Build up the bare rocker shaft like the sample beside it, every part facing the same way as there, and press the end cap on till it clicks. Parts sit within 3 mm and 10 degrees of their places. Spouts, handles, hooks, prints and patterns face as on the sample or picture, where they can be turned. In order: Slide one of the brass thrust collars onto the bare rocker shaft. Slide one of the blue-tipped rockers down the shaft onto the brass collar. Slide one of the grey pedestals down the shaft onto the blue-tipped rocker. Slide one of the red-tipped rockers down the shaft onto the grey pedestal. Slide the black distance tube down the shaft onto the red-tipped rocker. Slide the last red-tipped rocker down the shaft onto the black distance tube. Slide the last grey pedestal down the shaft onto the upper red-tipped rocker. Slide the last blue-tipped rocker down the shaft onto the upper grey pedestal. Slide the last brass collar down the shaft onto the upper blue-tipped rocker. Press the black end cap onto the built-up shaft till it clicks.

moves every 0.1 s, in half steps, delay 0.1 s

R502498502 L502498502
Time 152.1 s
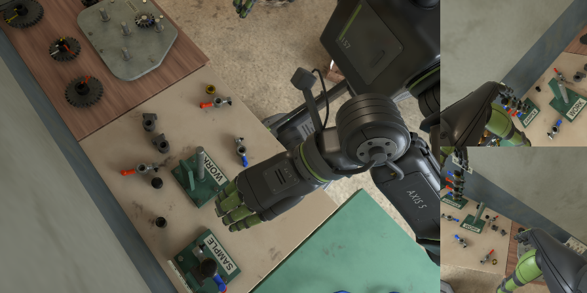C568 R529604373500600500408500460096t515488623i521606624m504606625r487607622l472604602e530574455 L517616277500600501592499539096t515512623i521394624m504394625r487393622l472396602e599607257

B501499506
B503498520
B506496538
B508494552
B510493560
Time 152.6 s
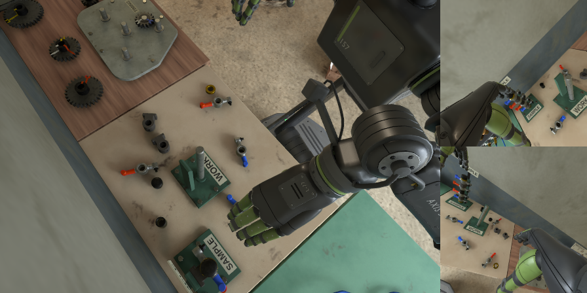C568 R528604367500600500412500453096t515488623i521606624m504606625r487607622l472604602e525574450 L524616270500600501589499546096t515512623i521394624m504394625r487393622l472396602e604607256

B510494560
B508495553
B506496540
B503498521
hold
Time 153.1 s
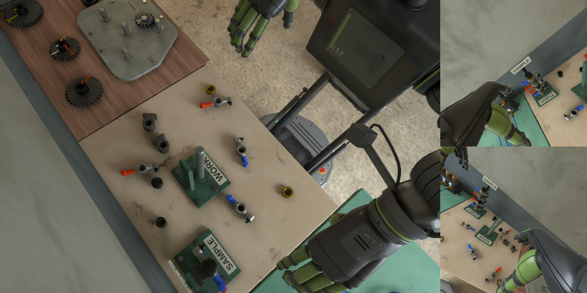C568 R527604350500600500422500438096t515488623i521606624m504606625r487607622l472604602e508573431 L541617254500600501579499562096t515512623i521394624m504394625r487393622l472396602e625607256

hold
hold
hold
hold
Lm500502500
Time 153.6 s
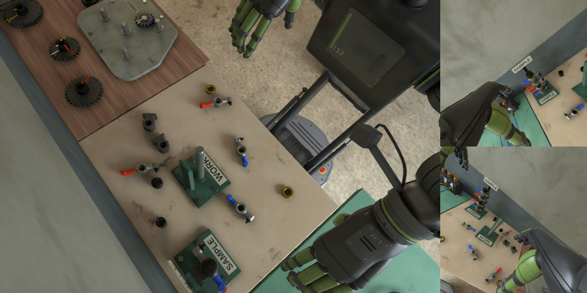C568 R528604351500600500422500438096t515488623i521606624m504606625r487607622l472604602e507574430 L542616254500600501579499562096t515512623i521394624m504394625r487393622l472396602e625607256

Li498500500m500519499r500511501l500502501
Li496500500m500544485r500542494l502524507
Li495500500m502556462r502564467l506554496
Lm502542456r503552448l507562468
R502498502 Li498500500m502519468r502525453l504539454
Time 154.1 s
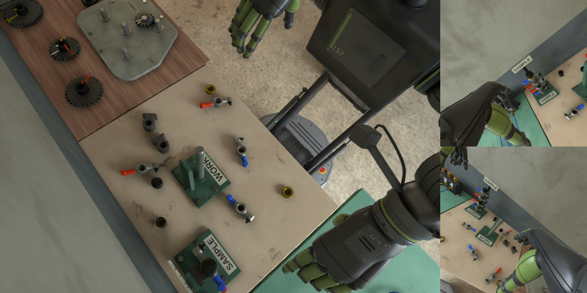C568 R528604351500600500422500438096t515488623i521606624m504606625r487607622l472604602e507574430 L542617254500600501579499562076t515512623i517395624m505447601r488449604l476436606e625607256

Ll501512464
Lm500502493l500499483
Lm500500495r500499497l501500495
Rm500498500 Lr500500498l501501497
Ri498500500m500481499r500489501l500498501 Lr500500499l501500498
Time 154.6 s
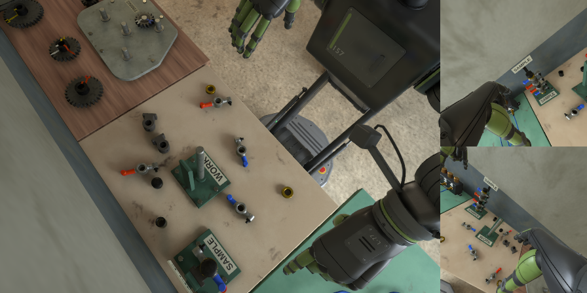C568 R528604351500600500422500438096t515488623i521606624m504606625r487607622l472604602e507573430 L542617254500600501579499562072t515512623i516395624m506457575r490460567l478461561e625607256

Ri496500500m500456485r500458494l502476507
Ri495500500m502444462r502436467l506446496
Rm502457456r503448447l507438468
Ri498500500m502481468r502477454l504461454
Rr501497475l502488462
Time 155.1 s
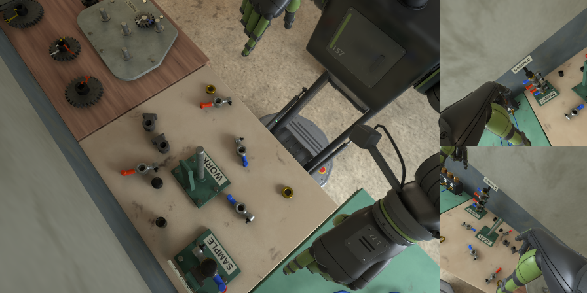C568 R528604351500600500422500438072t515488623i516604624m506545586r490540581l478542588e507573430 L542617254500600501579499562072t515512623i516395624m506456574r490460566l479461560e625607256

Rm500499494r500500493
Rt500501500i499499500m500500495r500499497l501500495
R496512511494498497500t500511501i499489501l500500498
R486536522487496492500t500512501
R471560535481494484500t500514499i500485496l500500499
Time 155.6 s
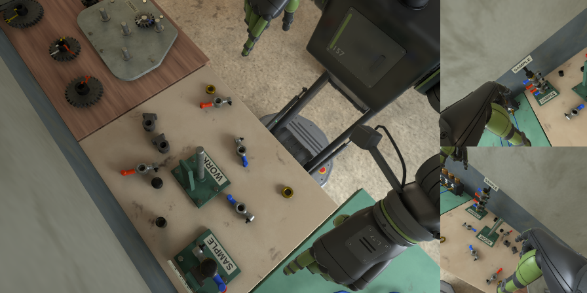C568 R527606351502600497423499437063t515494624i515598625m506544575r490540567l479539560e506575431 L542617254500600501579499562072t515512623i516395624m506456574r490460566l479461560e625607256

R463578546478492478500t500512494i500487489
R460590554474492475500t500513486i501486483
R460592552472492476500t500511485i501491487
R462592550474492477500t500504491i501497493
R465594546477494480500t500501497i500501500
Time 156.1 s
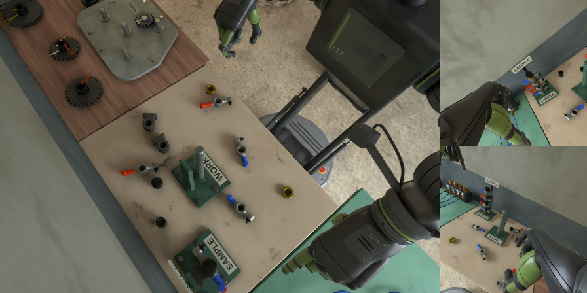C568 R517628363523594476427500431032t516514610i516578608m506544574r490540566l478539560e503603459 L541616255500600501579499562072t515512623i516395624m506456574r490460566l479461560e625607256

R468596543483496483500t500504499i500497500m500500499r500501499l501500499
R468596539488496488500t500502499i499500500m501500500l501500500
R469598535491498492500t500504500i501495498m500500499r500500499l500500499
R474598532495500495500t501509497i502491497m500500497r500500497l500500497
R476600532t500500498i500500499m500500501r500500501l500500501
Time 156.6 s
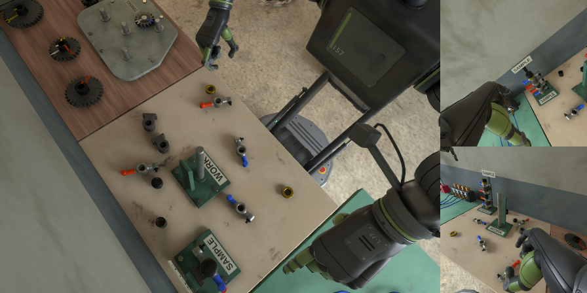C568 R509655373536587465430500429028t516517609i516575607m506544574r490540565l479539559e520620482 L542616255500600501579499562072t515512623i516395624m506456574r490460566l479461560e625607256

R476600530500500500500t500498498m500500501r500500501l500500501e524510515
R478596529i499506501e515508509
R481592527e504502501
R486578520e495498495
R494558509e491500492
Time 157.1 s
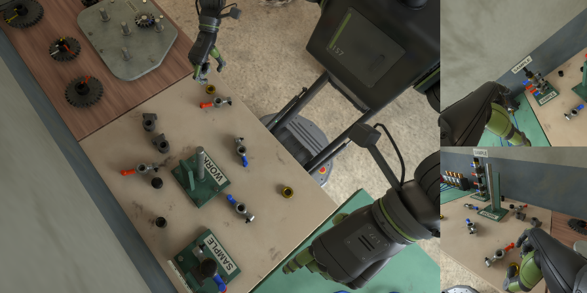C568 R502682381536586465430500429028t516517607i516577607m506544574r490540566l478539560e525622486 L541616255500600501579499562072t515512623i516395624m506456574r490460566l479461560e625608256

R499532504
R502510502
R504500501
hold
hold
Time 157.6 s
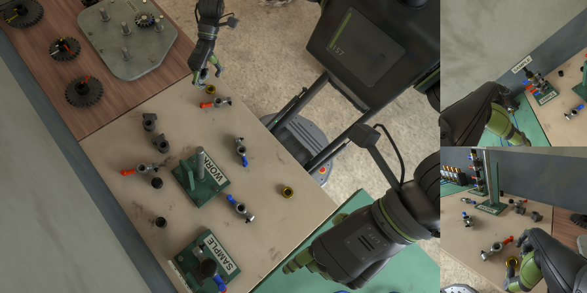C568 R502688381536587465430500429029t516517607i516577607m506544574r490540566l478539560e524622484 L542617255500600501579499562072t515512623i516395624m506456574r490460566l479461560e625607256

R500508498
R500524498
R502534498
R502532500
R502528500
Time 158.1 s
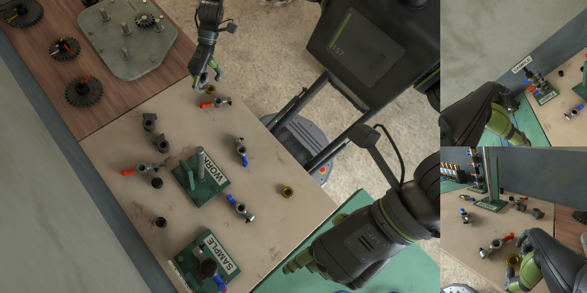C568 R502694381536587465430500429029t516517607i516577607m506544574r490540566l478539560e522623483 L541617254500600501579499562072t515512623i516395624m506456574r490460566l479461560e625607256

R502524500i500499500
R502518500t501505500i501495501
R502508500
Ri501495500
Rt500503500i500495500
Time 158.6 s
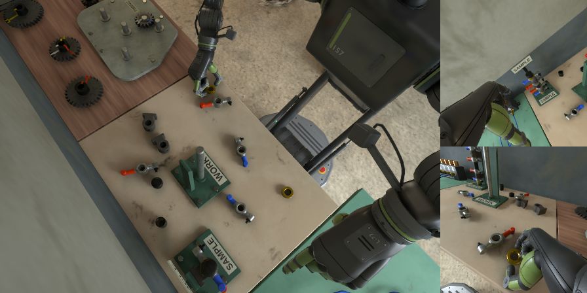C568 R502699381536587465430500428022t517521607i517573608m506544574r490540566l478539560e519623481 L541616255500600501579499562072t515512623i516395624m506456574r490460566l479461560e625607256

R502498500i500495500
Ri500495500
Rt500499500i500499500
Rt500502499i500497498m500500499r500500499l501500499
Rt501506498i501495497m500500497r500500497l501500497
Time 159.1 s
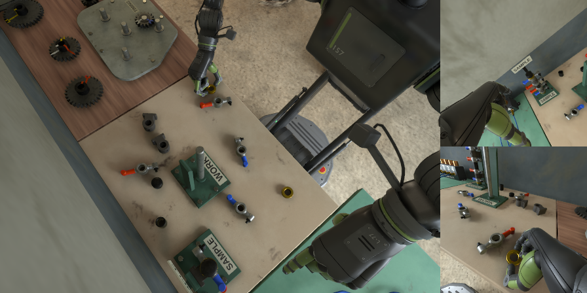C568 R502699381536587465430500429019t516522607i517568608m506544574r490540566l478539560e519623481 L542616255500600501579499562072t515512623i516395624m506456574r490460566l479461560e625607256

Rt501508498i501493497
Rm500500497r500500497
Rt500507498i501492497m500500497r500500497l501501497
Rm500500497
R504496501t500507498m500500497r500500497
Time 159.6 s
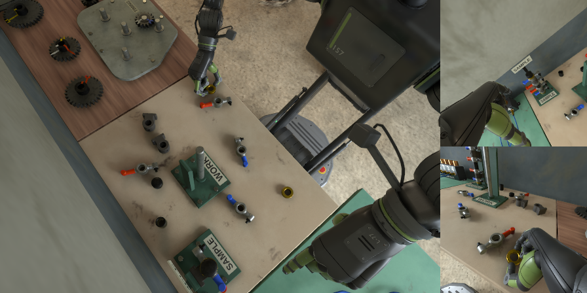C568 R502699381536587465430500429017t517524606i517568607m506544569r490540562l479540555e519623481 L542616255500600501579499562072t515512623i516395624m506456574r490460566l479461560e625607256

Ri502491497m500500497r500500497l500500498
R502496500
Rm500500497r500501497l500500498
hold
R502492498
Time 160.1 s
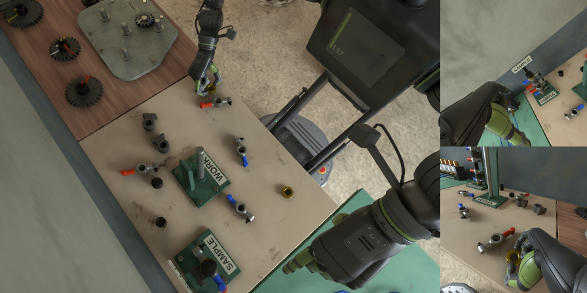C568 R502699381536587465430500429016t516525607i518568608m506544565r490540558l479540552e519623481 L542616255500600501579499562072t515512623i516395624m506456574r490460566l479461560e625607256

R503472496m500501498r499501499l500501499
R502452488500504500500
R500440467500514500500
R498438445500524500500t502507497r500502499l500501499
R495432426500532502500
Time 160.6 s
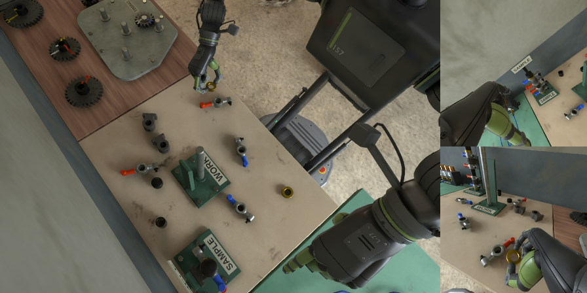C568 R501689376534587463425500434017t516525607i518568608m506545563r490541556l478541551e520623482 L542616255500600501579499562072t515512623i516395624m506456574r490460566l479461560e625607256

R493428417500536502500
R493428415500538500500e429486422
R495428416498540500500e430474406
R497428416498540500500
R497428416500538500500
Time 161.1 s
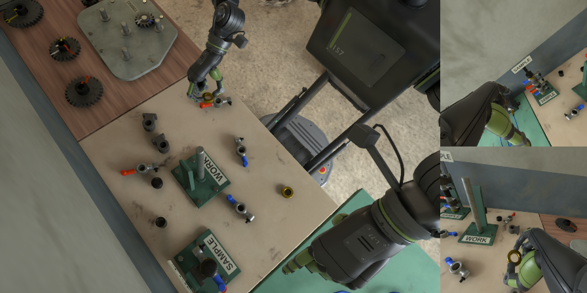C568 R499670353519587454408500462016t518525607i518567608m506545563r490543556l478542551e504619464 L541617254500600501579499562072t515512623i516395624m506456574r490460566l479461560e625607256

R495430416500538500500
R495430416500538500500
R496430414500536500500
R496428414500536502500e495446365
R497428416500538502500
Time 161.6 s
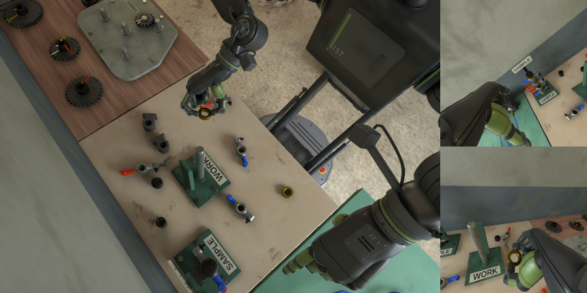C568 R497653332504587450400501492016t518525607i518567608m506545563r490543556l478542551e492609430 L542617254500600501579499562072t515512623i516395624m506456574r490460566l479461560e625607256

R497428416500538500500
R497436416500534500500
R496448422500530502500
R497478440500520502500
R497508461500510500500
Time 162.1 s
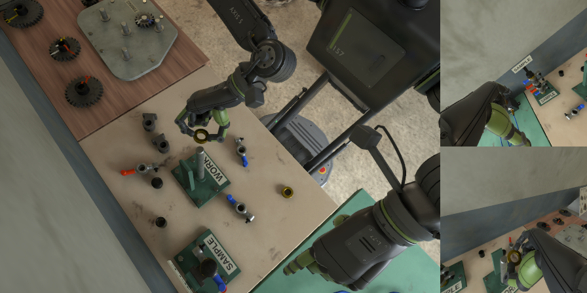C568 R495636309488587452403500525016t518525607i518567608m506545563r490543556l478542551e498597397 L542617254500600501579499562072t515512623i516395624m506456574r490460566l479461560e626607256

R497514483
hold
hold
hold
hold
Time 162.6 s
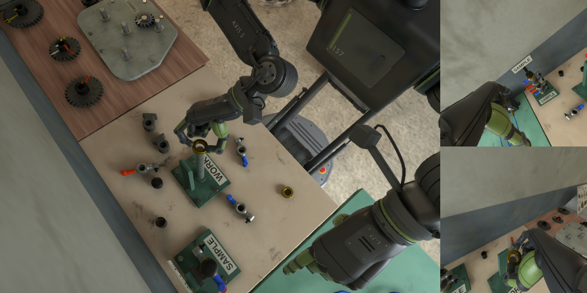C568 R494638304486587452404500529016t518525607i518567608m506545563r490543556l478542551e500598391 L542617254500600501579499562072t515512623i516395624m506456574r490460566l479461560e626607256

hold
hold
R499498504
Re502494502
hold
hold
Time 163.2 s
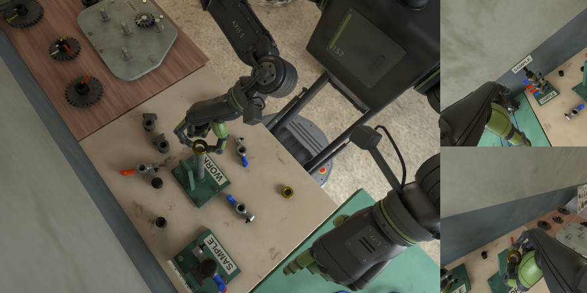C568 R494638304486587452404500529016t518525607i518567608m506545563r490543556l478542551e500598391 L542617254500600501579499562072t515512623i516395624m506456574r490460566l479461560e626607256

hold
R500500502503500496500 Lt500489501i500511501
R500502502507500493500 Lt500488501
R500504500510500492500 Lt500487501i500513501
R500504500510500492500t499506497 Lt500488500i500513500
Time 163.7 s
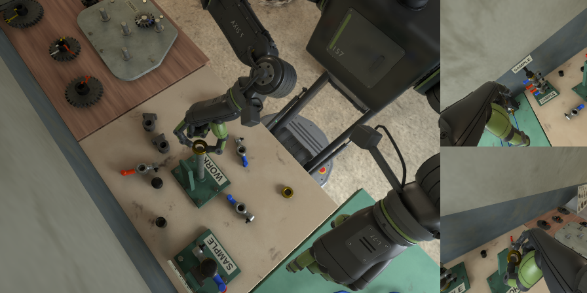C568 R494638304488588455404502529016t518525607i518567608m506545563r490543556l478542551e500598391 L542617254500600501579499562059t515504624i516404625m506456574r490460566l479461560e626607256

R502508502 Lt500487500i500514500
R502514502 Lt500488500i500512500
R499526504 Lt500489500i500505500
R499540504 Lt500496500i499505500
R501558504 Lt500498500
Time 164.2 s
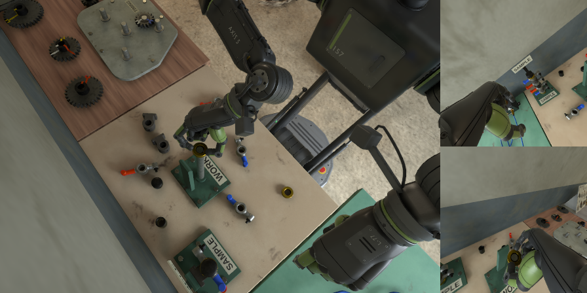C568 R494643303491591459404504529016t518525607i518567608m506545563r490543556l478542551e500600389 L542617254500600501579499562033t515486624i516421625m506456574r490460566l479461560e626607256

R501572504e492536497 Lt500498500
R501580504e495536493 Lt500497500i500504500m500500499r500499499
R501580504e495538495 Lt500498500i500501500m501500500r500499500
R501580504e498542489 Lt500496499i501505499m500500499r500500499
R501580504 Lt499500500i500499500m500500501r500500501
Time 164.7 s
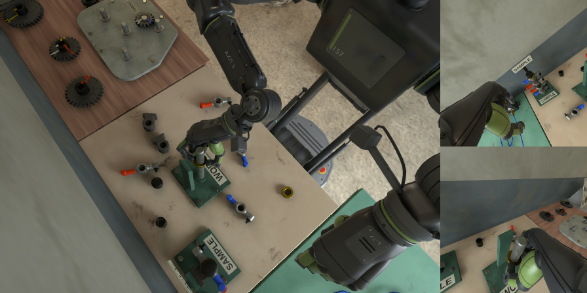C568 R494662303491591459404504529016t518525607i518567608m506545563r490543556l478542551e498609388 L542617254500600501579499562026t515482624i515425625m506456574r490460566l479461559e626607256

R501580504 Lt500501500
R501578504
R501576504e503540492 L501496504t500501500
R501568504e506538489
R501552504e506532491
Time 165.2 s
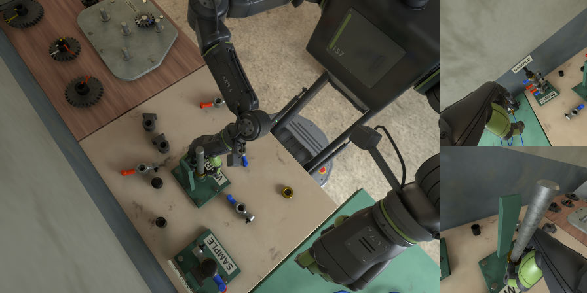C568 R494684303491591459404504529016t518525607i518567608m506545563r490543556l478542551e498621386 L542617254500600501579499562027t515482624i515424625m506456575r490460567l479461559e626607256

R501536504t499505498i500493497e503520496
R501520504t500502499i500498499
R501504504t500499500i500501500
Rt499496501i500503500
Rt499494500i500505500
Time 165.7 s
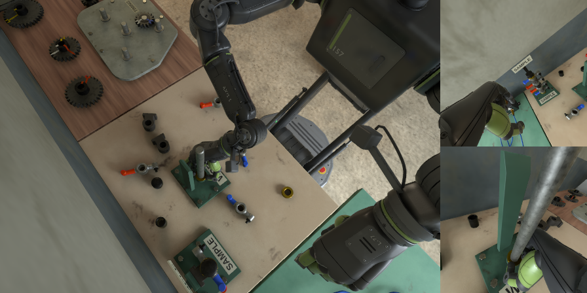C568 R495693303491591459404504529016t518525607i518568608m506545563r490543556l478542551e499625385 L542616254500600501579499562027t515482624i515424625m506456575r490460567l479461559e626607256

R500498502t498492500i499508499m500499505r500498504l500498504
Rt499496499i499506499m500498507r500499504l500499503
Ri499503500m500499509r500498507l501498506
Rm500500506l501499503
Rm500501504r500500504l500500502 L501496506
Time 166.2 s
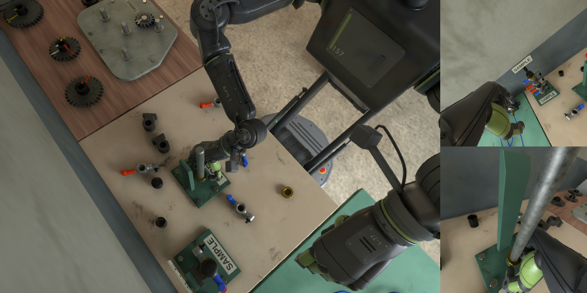C568 R494693303491591459404504529027t517518606i517576607m506543570r490541560l478540554e499626385 L542617254500600501579499562027t515482624i515424625m506456575r490460567l479461559e626607256

Rr500500502l500500502
Rr500500502l501499502 L501496506
Rm500500501l501499503 L501496504
Rr500500502
hold
R502490511 L499508508500502500500
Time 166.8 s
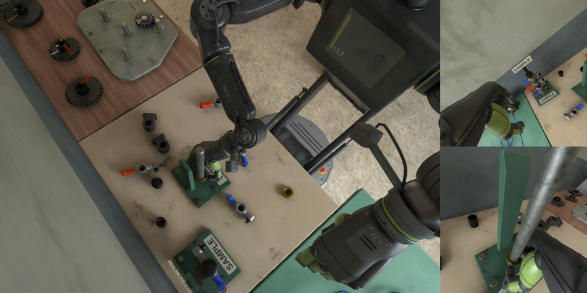C568 R494693303491591459404504529027t517518606i517576608m506544574r490541565l479539559e499626385 L542616255500600501579499562027t515482624i515424625m506456575r490460567l479461559e626607256

R509474530 L491528517500506500500
R502458553500494500500t499493507i499509510 L483552527500512500500
R481450572500484500500t499488515i498520517 L477572536498516500500
R454446581500474502500t499479517i499521515e467456612 L474584542498520500500
R437448578500466502500t500483511e474456627 L472588544500520500500e498544498
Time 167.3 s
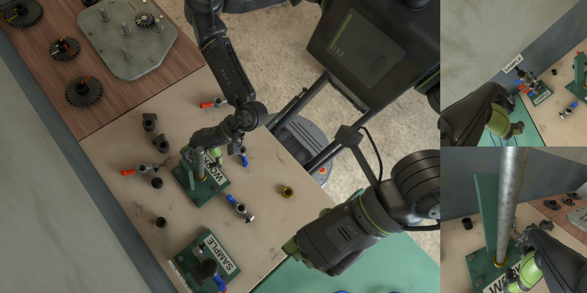C568 R494686313493591458403503524038t516512613i515586619m506544574r490541566l479539559e494621396 L539627259500600501583499555027t515482624i515424625m506456575r490460567l479461559e625613256

R430448572500462502500t502490504e485466634 L472588542500520500500e494540497
R426446570500462502500t499497500e498472632 L474588540500520502500e494540501
R428452568502464502500e508480620 L474592540500520502500
R433454567502464502500e517486607 L474590540500520500500
R442456558500468502500 L474586540500520500500
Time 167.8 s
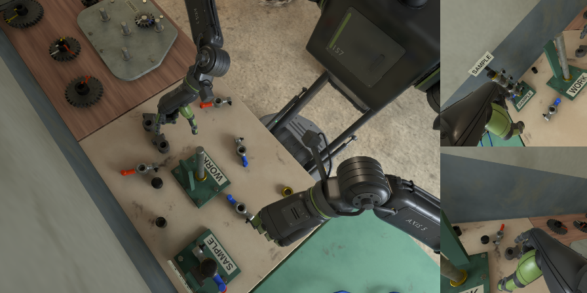C568 R475672332505591458400501491061t515496624i515599625m506544574r490541566l479539559e492612430 L531652270500600500592500539027t515482624i515424625m506456575r490460567l479461559e624624256

R457466543500476502500 L474588540500520500500
R473478525500484502500 L477588538500518500500
R488490510 L480582531500516502500
L486572522500512502500
L492554513
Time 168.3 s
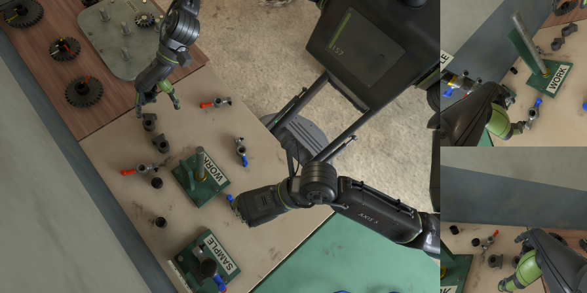C568 R465665343512591459404500472061t515495624i515599625m506544574r490541566l479539560e495611445 L524675281500600500598500522027t515482624i515424625m506456575r490460567l479461559e620636258

L499534506500504500500
L502512502
hold
L502498500
hold
hold
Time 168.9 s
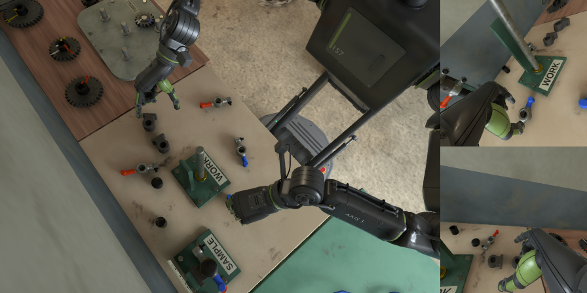C568 R465665342512591459404500472061t515495624i515599625m506544574r490541566l479539560e495611445 L523684282500600500598500518027t515482624i515424625m506456575r490460567l479461559e619641259

hold
R504498499 L504498499
L505498497
hold
R504498501
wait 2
L501510504e500500500
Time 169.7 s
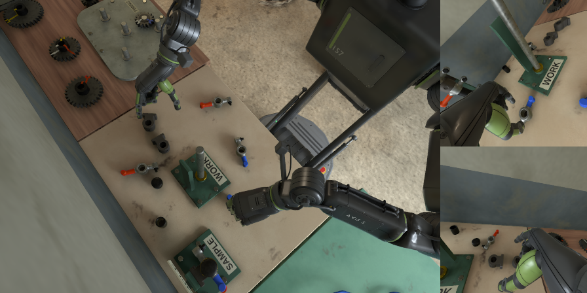C568 R465665342512591459404500472061t515495624i515599625m506544574r490541566l479539560e495611445 L523684282500600500598500518027t515482624i515424625m506456575r490460567l479461559e619641259

L501526506500498502500e500508502
L501532506
L503530505
L502524502
L502522500t500495500i500504500
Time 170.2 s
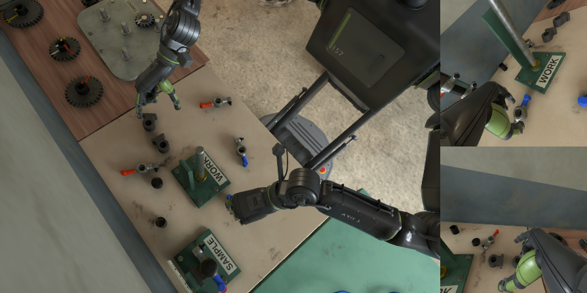C568 R465665342512591459404500472061t515495624i515599625m506544574r490541566l479539560e495611445 L523690283500600500598500519027t515482624i515424625m506456575r490460567l479461559e619643260

L502514500i500505500
L502506500t500495500
Lt500496500i500505500
Lt500496500i500505500
Lt500496500i500505500
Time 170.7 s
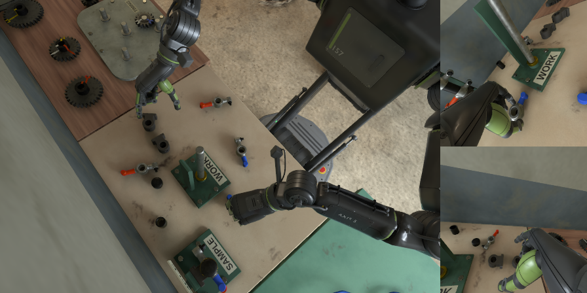C568 R465665342512591459404500472061t515495624i515599625m506544574r490541566l479539560e495611445 L523694283500600500598500519019t515477624i515429625m506456575r490460567l479461559e619645260

Lt500496500i499500500
Lt500496500
Lt500499499i500503499r500500499
Lt500494498i501509498m500500498r500500498l500500499
Lt500493498i501510498m500500497r500500497l500500497
L502494500m500500497r500500497l501500497
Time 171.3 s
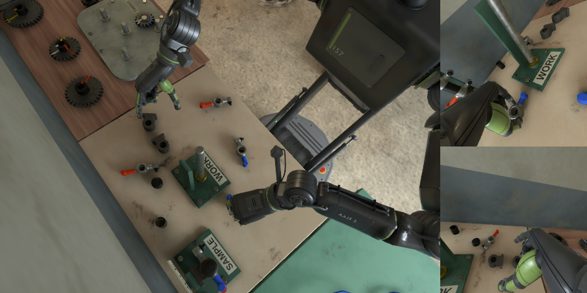C568 R465665342512591459404500472061t515495624i515599625m506544574r490541566l479539560e495611445 L523694283500600500598500519015t515473624i515431625m506456575r490460566l479461559e619645260

L504476501t501492498m500500497r500500497
L504454501500498500500m500500497r500500497l501499498
L502448500500490500500t501491498m500500497r500500497l500500498
L502454500500482500500t501490498i501509498m500500497r500500497l500500498
L504472501500474500500t501489498i502510498m500500497r500500497l500500498
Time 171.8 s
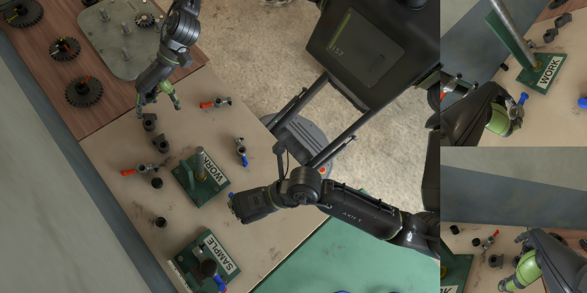C568 R465665342512591459404500472061t515495624i515599625m506544574r490541566l479539560e495611445 L523687283500600500597500522013t515473624i515433625m506456569r490460561l479460555e619642260

L506486499500466500500t501488497i502512497m500500497l500499498
L506496499500462500500t501487496i502514496m500500497r500499497l500499498
L506498501500462502500m500500497l500499498e480502507
L506498501500464502500t502486496i502514496
L506496499500464500500m500499498r500499499l500499499
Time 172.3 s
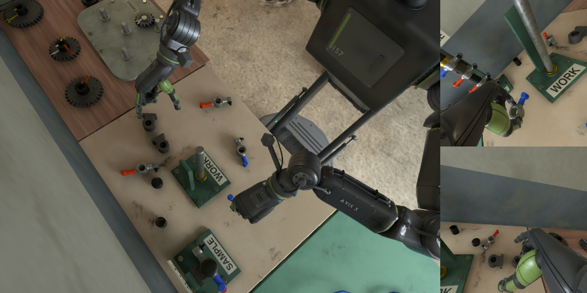C568 R465665342512591459404500472061t515495624i515599625m506544574r490541566l479539560e495611445 L524684283500600500586500551013t515473624i515434625m507456565r490459557l478459552e615642261

L506498501500462498500
L506496499500462500500
L506496499500464500500r499498499
L506498499500464500500
L506498499500464500500
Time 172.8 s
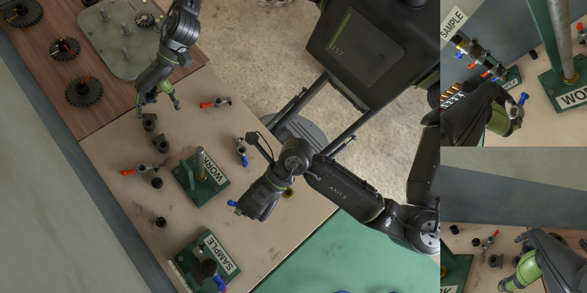C568 R465665342512591459404500472061t515495624i515599625m506544574r490541566l479539560e495611445 L525684283500600500564500577013t515473624i515434625m506455563r490458556l478458551e609644264

L506496501500462500500
L506496501500462500500e468500517
L506496499500464500500
L506496499500464500500e471492513
L506498499500464500500e472486511
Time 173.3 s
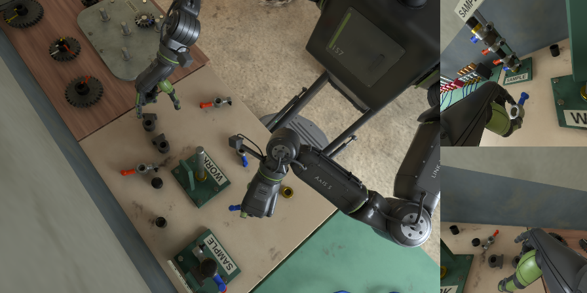C568 R465665342512591459404500472061t515495624i515599625m506544574r490541566l479539560e495610445 L526684283500600500534500594013t515473624i515434625m506455563r490457556l478458551e601645268

L506496499498462500500e472482511
L506496499500462500500e472478511
L506496499500464500500e474470507
L506498499500464500500e472460507
L506498499500464500500e472452507
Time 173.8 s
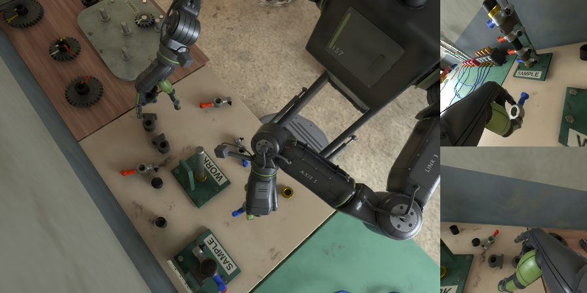C568 R465665342512591459404500472061t515495624i515599625m506544574r490541566l479539560e495611445 L527684283500600500503500600013t515473624i515434625m506455563r490457556l478458551e594640270

L506496499500462500500e474456509
L507494497500462500500e475462512
L506494499502462500500e475466514
L506496499502464500500e477470514
L506498499500464500500e483474513
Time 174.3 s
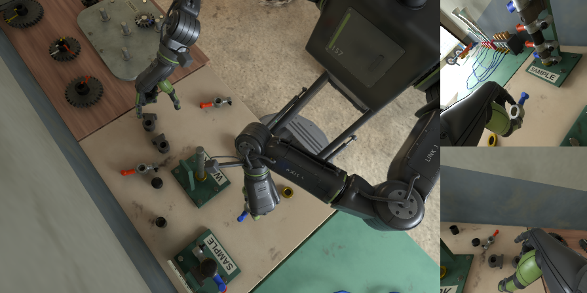C568 R465665342512591459404500472061t515495624i515599625m506544574r490541566l479539560e495611445 L528684282500600500468500595013t515473624i515434625m506455563r490457556l478458551e588629273

L506496499500464500500e479478516
L506498499500466500500e485482514
L506518499500472500500e485494514
L504536501500482502500e488500512
L504544501500492500500e488502512
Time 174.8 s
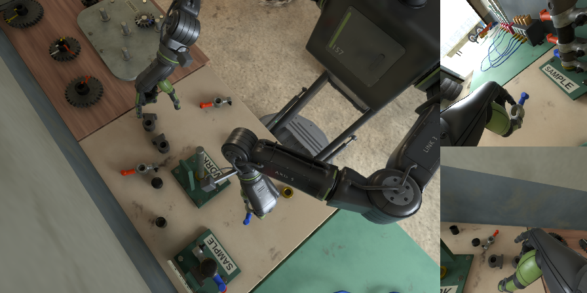C568 R465665342512591459404500472061t515495624i515599625m506544574r490541566l479539560e495610445 L529685282500600500438500578013t515473624i515434625m506455563r490457556l478458551e583624276

L502536498t502489497i502511497e490494510
L502522498t501496499i501504499
Lt500501500i500499500
L504498501t500503500i500497500
Lt500505500i500495500
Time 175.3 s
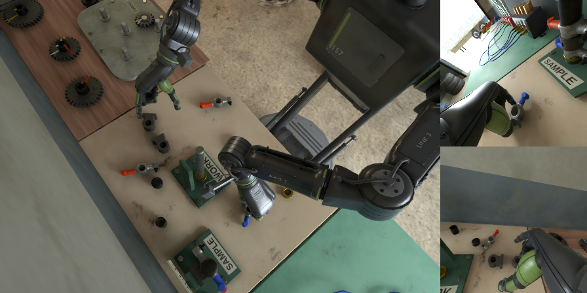C568 R465665342512591459404500472061t515495624i515599625m506544574r490541566l479539560e495610445 L529694282500600500435500576015t516474624i516433625m506455563r490457556l478458551e581624278

Lt500506500i500494500m500501505r500501502l500500502
Lt499504500m500502507r500502506l500501504
L502496500t499504500i499496500m500502508r500501504l501503504
L504476499m500500506r500501503l501502505
Re499500496 L505454497500504502500m500499504r501502504l500500503e507464493
